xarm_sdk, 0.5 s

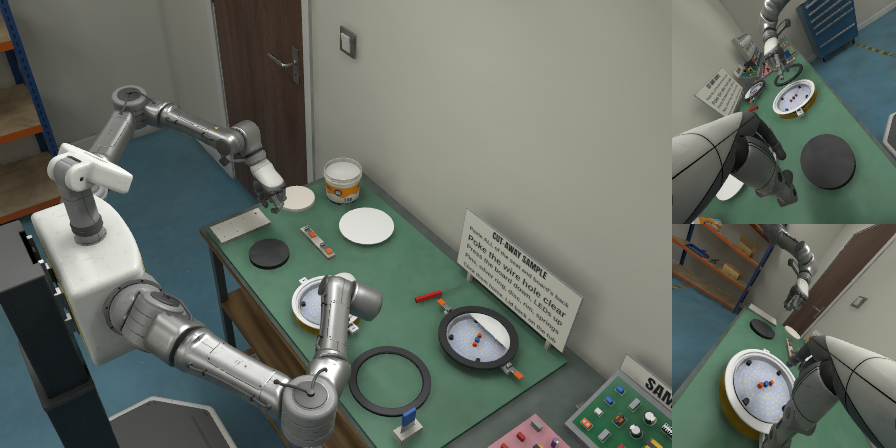R 552 -231 115, 9 23 -97, 26 93 25, 73, tips 9 -9 133, 17 112 134, 7 47 82, -11 43 71. L 582 173 145, 0 0 -100, -23 97 0, 7, tips 17 -34 122, 18 -68 123, 7 -47 80, -11 -43 71. Base. Camera -85 -1174 1402, 42 62 -66, 83 -56 0
right.set_servo_cartesian([551.5, -230.9, 115.2, 165.7, 1.2, 164.2])
right.set_gripper_position(596)
right.move_thumb(8.9, -9.3, 133.2)
right.move_index(16.6, 111.7, 134.5)
right.move_middle(6.5, 47.5, 82.0)
right.move_ring(-11.0, 43.3, 71.1)
left.set_servo_cartesian([581.5, 172.6, 145.1, -179.9, -0.1, -166.8])
left.set_gripper_position(59)
left.move_thumb(16.9, -33.9, 122.3)
left.move_index(18.5, -67.7, 123.5)
left.move_middle(6.6, -46.9, 80.0)
left.move_ring(-11.0, -43.3, 71.3)
base.move(0.0, 0.0, 0.0)

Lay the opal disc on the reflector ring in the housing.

right.set_servo_cartesian([563.7, -226.1, 114.3, 165.5, 0.5, 160.2])
right.set_gripper_position(508)
right.move_thumb(9.7, -1.4, 133.8)
right.move_index(16.2, 102.9, 135.3)
right.move_middle(6.6, 47.4, 81.2)
right.move_ring(-11.0, 43.4, 70.6)
left.set_servo_cartesian([593.9, 171.4, 142.4, -179.9, 0.3, -163.8])
left.set_gripper_position(118)
left.move_thumb(15.9, -27.9, 122.2)
left.move_index(17.5, -73.7, 123.5)
left.move_middle(6.3, -47.4, 79.5)
left.move_ring(-11.0, -43.2, 70.7)
